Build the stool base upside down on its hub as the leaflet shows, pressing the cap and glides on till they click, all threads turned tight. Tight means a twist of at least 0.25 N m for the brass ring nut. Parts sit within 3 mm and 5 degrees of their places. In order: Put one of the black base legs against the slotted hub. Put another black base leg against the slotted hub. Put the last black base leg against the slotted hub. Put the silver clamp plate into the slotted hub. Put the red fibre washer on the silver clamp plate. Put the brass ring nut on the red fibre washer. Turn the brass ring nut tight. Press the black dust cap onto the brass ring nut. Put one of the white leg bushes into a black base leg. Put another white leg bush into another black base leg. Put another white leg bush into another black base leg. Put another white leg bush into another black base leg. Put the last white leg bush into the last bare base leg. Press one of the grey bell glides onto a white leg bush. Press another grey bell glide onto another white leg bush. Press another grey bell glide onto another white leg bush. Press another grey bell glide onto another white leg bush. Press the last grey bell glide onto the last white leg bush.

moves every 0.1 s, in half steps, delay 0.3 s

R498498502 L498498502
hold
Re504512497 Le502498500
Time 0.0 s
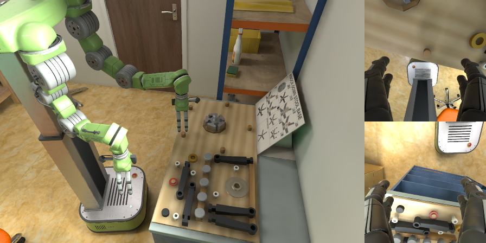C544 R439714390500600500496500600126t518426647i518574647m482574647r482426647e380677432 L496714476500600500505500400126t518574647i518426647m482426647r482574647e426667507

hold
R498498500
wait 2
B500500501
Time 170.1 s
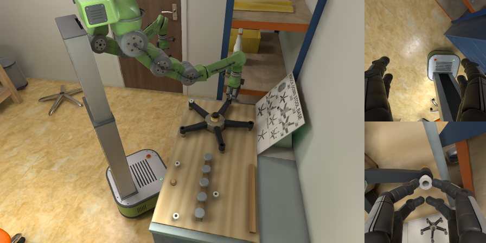C544 R572724536500600500552500586019t518484647i518519647m482508644r482490644e502662503 L464708623500600500549500413126t518574647i518426647m482426647r482574647e408663573

R498512498t500504498i498494498m500503501r500497500
R498508498i499495498r500497501
Ri499495499m500503501r500497501
Rt500506498i499493498m500499500r500501500
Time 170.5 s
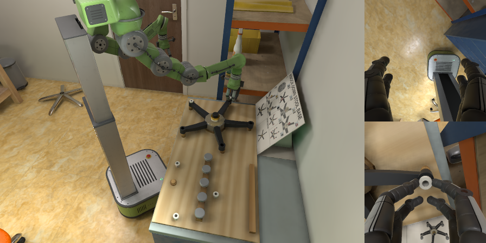C544 R572728536500600500552500586019t518483648i518519647m482511645r482488645e502662503 L464708623500600500549500413126t518574647i518426647m482426647r482574647e408663573

Rt500509496i499488496m500494497r500507497
Rt500510496i499486495m500491496r500509496
Rt500504498i499494498m500498499r500502499
Rt500499500i500501500m500505502r500494502
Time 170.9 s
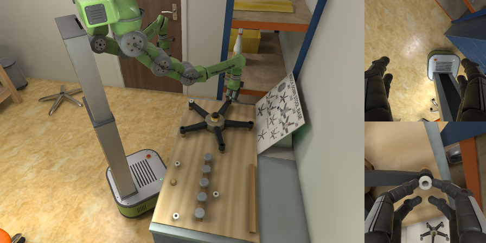C544 R572728536500600500552500586019t518483647i518518647m482511645r482487645e502662503 L464708623500600500549500413126t518574647i518426647m482426647r482574647e408663573

Rt500498501m500507503r500492503
Rt500498500i500503500m500507502r500493502
Rt500498500i500503501m500505501r500495501
Rt500496500i500505501m500505501r500495501
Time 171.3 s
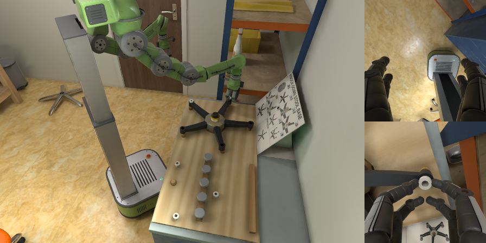C544 R572728536500600500552500586021t518482647i518519646m482511645r482487645e502662503 L464708623500600500549500413126t518574647i518426647m482426647r482574647e408663573

Rt500492500i500512501m500512501r500490501
Rt500487500i500520501m500517501r500485501
Rt500489499i500516500m500515500r500486500
Ri500506500m500510500
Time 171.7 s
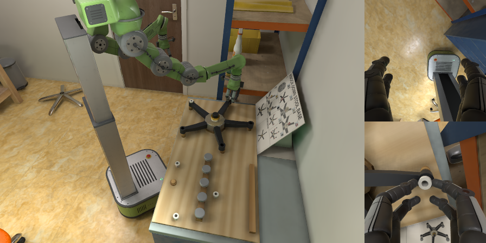C544 R572728536500600500552500586029t518477647i518522646m482518646r482480646e502662503 L464708623500600500549500413126t518574647i518426647m482426647r482574647e408663573

Ri500499500
hold
R498496498
R498494498
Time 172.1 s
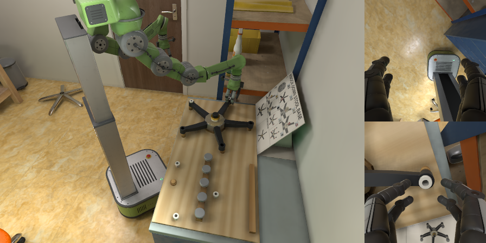C544 R572728536500600500552500586053t518466646i518535647m482533647r482466646e502662503 L464708623500600500549500413126t518574647i518426647m482426647r482574647e408663573

R497480492
R496460485
R488460451
R478472410
R472488385
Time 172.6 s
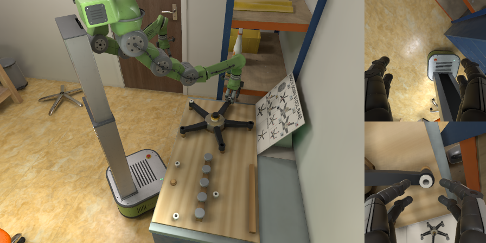C544 R572725535500600500552500586052t518466646i518534647m482534647r482466646e501663502 L464708624500600500549500413126t518574647i518426647m482426647r482574647e408663573

R472496375
R472500373
R472500375
R472500377
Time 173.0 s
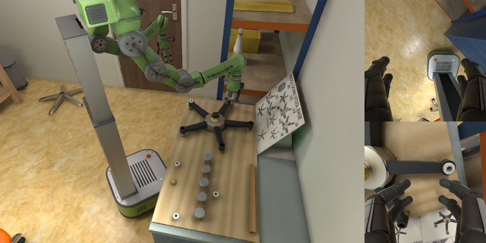C544 R567720516501600501552499586052t518466646i518534647m482534647r482466646e493671491 L464708623500600500549500413126t518574647i518426647m482426647r482574647e408663573

R472500377
R470500377
R470500375
R472500375
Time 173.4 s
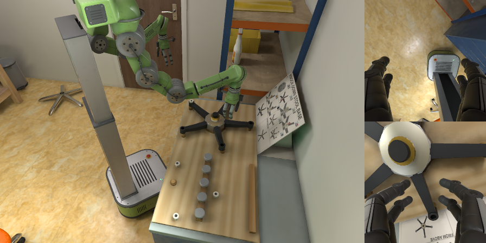C544 R562720489501600501552499586052t518466646i518534647m482534647r482466646e485675480 L464708623500600500549500413126t518574647i518426647m482426647r482574647e408663573

R472500375
R470500375
R470498377
R473498379
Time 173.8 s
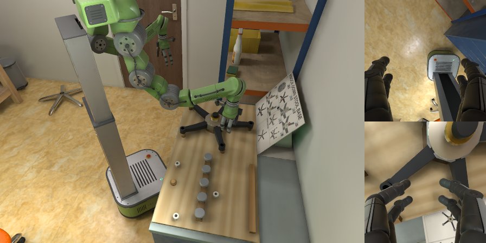C544 R556720462500600501552499586052t518466646i518534647m482534647r482466646e481676471 L464708623500600500549500413126t518574647i518426647m482426647r482574647e408663573

R472498377
R472498377
R472498377
R470498377
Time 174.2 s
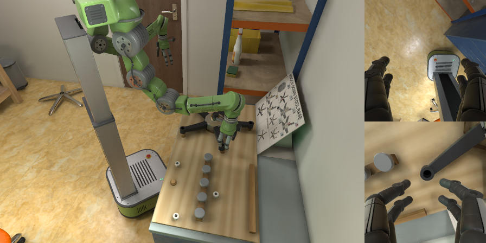C544 R549720435500600501552499586052t518466646i518534647m482534647r482466646e480675462 L464708623500600500549500413126t518574647i518426647m482426647r482574647e408663573

R471498379
R473500379
R473502381
R475514395
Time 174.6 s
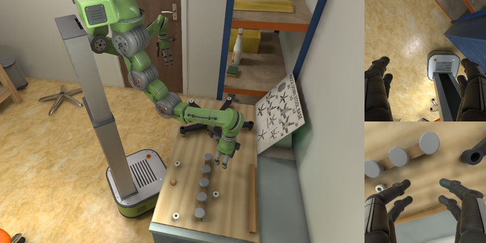C544 R543720408500600501552499586052t518466646i518534647m482534647r482466646e482671450 L464708623500600500549500413126t518574647i518426647m482426647r482574647e408663573

R479532416496500499500
R486540450
R494538477
R497524494
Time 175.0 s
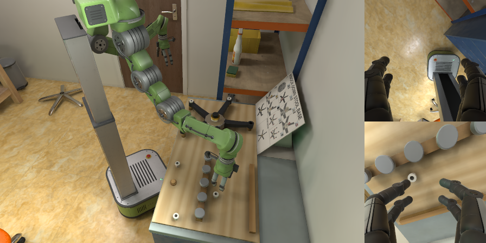C544 R538723384500600501552499586052t518466646i518534647m482534647r482466646e484665437 L464708623500600500549500413126t518574647i518426647m482426647r482574647e408663573

hold
hold
hold
hold
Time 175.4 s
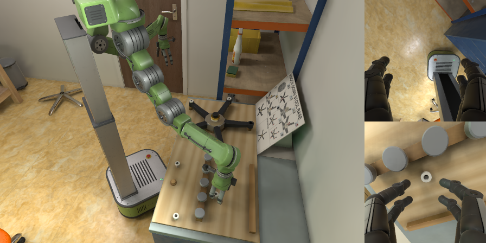C544 R537730379500600500552500586052t518466646i518534647m482534647r482466646e484665436 L464708623500600500549500413126t518574647i518426647m482426647r482574647e408663574

hold
hold
R498498502
hold
R496498503
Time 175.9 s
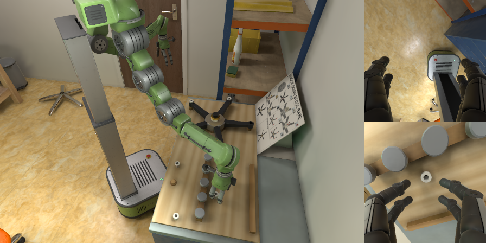C544 R537730379500600500552500586052t518466646i518534647m482534647r482466646e484665436 L464708623500600500549500413126t518574647i518426647m482426647r482574647e408663573

hold
hold
R498516502t500503500i500496500m500496500r500504500
R499534504502500500500t500509500i500490500m500490500r500509500
R498534502t500512500i500487500m500488500r500512500
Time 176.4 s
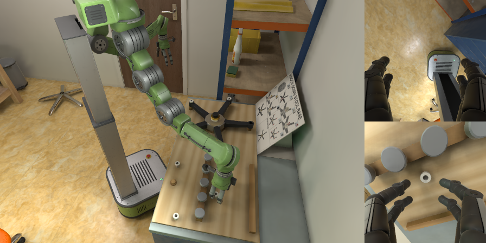C544 R537730379500600499552500586052t518466646i518534647m482534647r482466646e484665436 L464708623500600500549500413126t518574647i518426647m482426647r482574647e408663573

R498526500t500512500i500487500m500488500r500512500
R496516501t500511500i500489500m500489500r500512500
R496506501t500503499i500494498m500494498r500505498
Rt500501500i500497500m500498500r500501500
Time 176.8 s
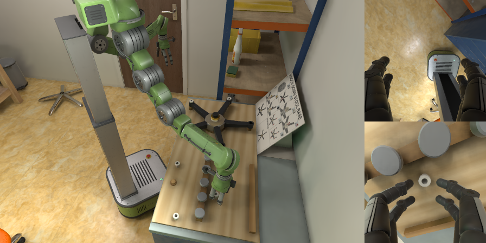C544 R537736379500600501552500586032t518476646i518524647m482524647r482475647e485665436 L464708623500600500549500413126t518574647i518426647m482426647r482574647e408663573

Rt500501500i500497499m500499500r500501500
Rt500508498i500491497m500492498r500508498
Rt500513496i500483494m500484494r500516494
Rt500515494i500479491m500481492r500518492
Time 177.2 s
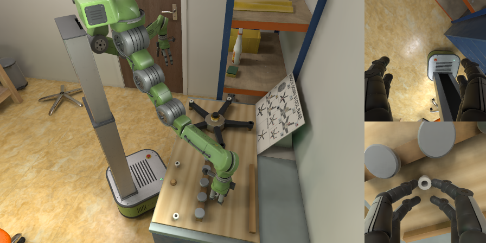C544 R537738380500600500552500586021t518481646i518518647m482517646r482482646e485665436 L464708623500600500549500413126t518574647i518426647m482426647r482574647e408663573

Rm500487495r500513495
Ri500479492
hold
R498494502
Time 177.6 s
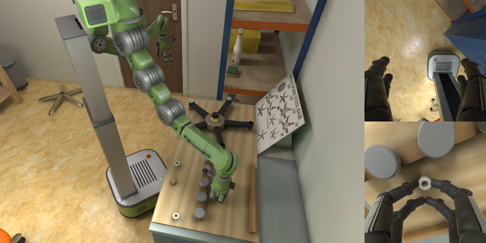C544 R537738379500600500552500586018t518483646i518517646m482505642r482494642e485665436 L464708623500600500549500413126t518574647i518426647m482426647r482574647e408663573

R499470504
R504444510t500513495i500481492m500493496r500507497
R515422532t500512496i500482493m500494497r500506498
R530412560
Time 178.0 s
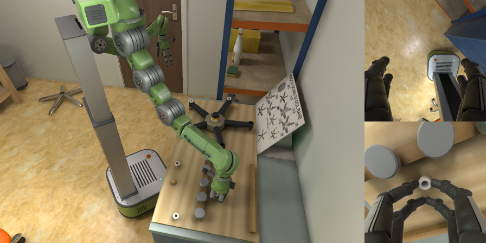C544 R537736380500600500552500586018t518483646i518517647m482506643r482494643e484665436 L464708623500600500549500413126t518574647i518426647m482426647r482574647e408663573

R544422584m500495498r500505498
R554440599t500511496i500484494
R560460608t500510496i500485494m500497498r500504498
R562478612i500486495m500498499r500502499
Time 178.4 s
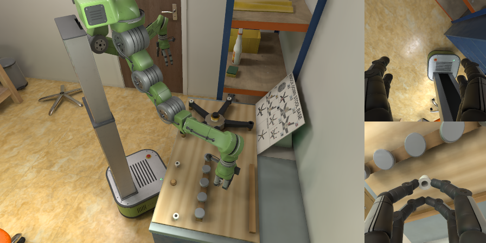C544 R543719391501600499552500586018t518483647i518517647m482506643r482494643e486666442 L464708623500600500549500413126t518574647i518426647m482426647r482574647e408663573

R563490614t500509496i500487495
R561494614
R561496614i500486495
R561498614t500512496i500484494m500495498r500505498
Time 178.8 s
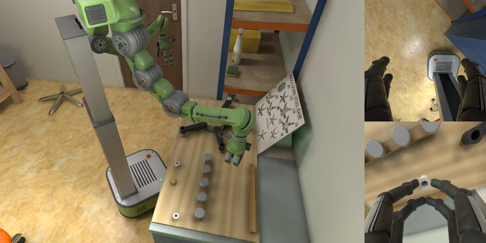C544 R558714415500600500552500586018t518483646i518517647m482507643r482493643e491666452 L464708623500600500549500413126t518574647i518426647m482426647r482574647e408663573

R561498614t500513495i500482493m500493497r500507497
R560498612m500492496
R560498612m500493497
R560498612m500494497r500506497
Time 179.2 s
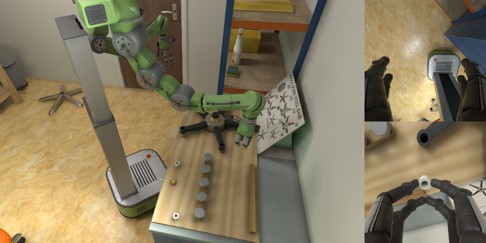C544 R572714439500600500552500586018t518483646i518517647m482506643r482494643e499664462 L464708623500600500549500413126t518574647i518426647m482426647r482574647e408663573

R560496612
R558498610t500511496i500484494m500495498r500505498
R552506597
R541514581
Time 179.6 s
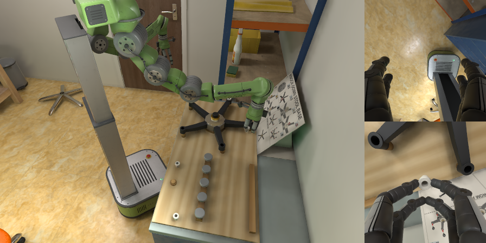C544 R586714464499600500552501586018t518483646i518517647m482506643r482494643e510658471 L464708623500600500549500413126t518574647i518426647m482426647r482574647e408663573

R524524549
R509528521
R501518504m500496498r500504498
R498504498i500485494
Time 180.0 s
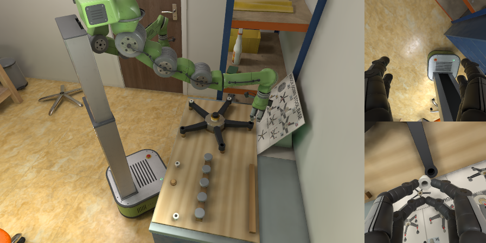C544 R595717481499600500552501586018t518483646i518517647m482506643r482494643e519647479 L464708623500600500549500413126t518574647i518426647m482426647r482574647e408663573

hold
hold
hold
hold
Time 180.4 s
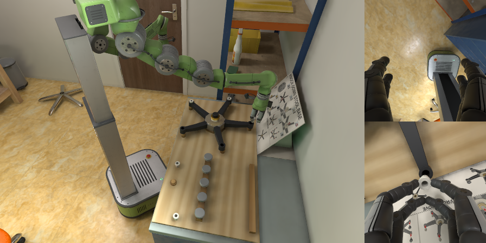C544 R596720481500600500552500586018t518483646i518517647m482506643r482494643e519647480 L464708623500600500549500413126t518574647i518426647m482426647r482574647e408663573

R493506505
R491512509
R491514509
R495510505
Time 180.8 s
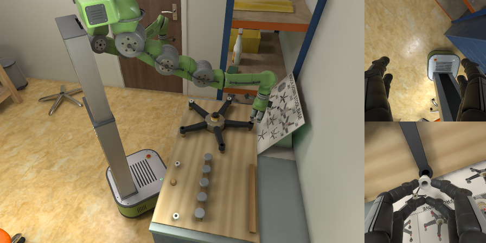C544 R596721482500600500552500586018t518483646i518517647m482506643r482494643e519647480 L464708623500600500549500413126t518574647i518426647m482426647r482574647e408663573

R496510501
R498510500
R496514501
R496514501
